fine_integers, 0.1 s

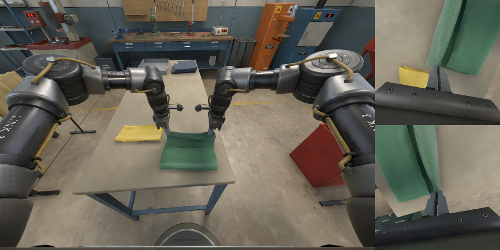R 568 -119 919, 2 8 -100, 100 -3 2, 5. L 573 104 920, 2 -9 -100, -100 3 -2, 4. Base. Head 0 45. Camera 132 0 1404, 71 0 -71, 0 -100 0
56768,-11905,91949,-22195,-21600,-1126,539,57297,10449,91982,21561,-22143,1162,419,0,0,0,-6,7850

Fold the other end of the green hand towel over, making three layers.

54183,-11806,92130,-22255,-21565,-1155,654,54816,10547,92164,21560,-22143,1159,0,0,0,-2,0,7849
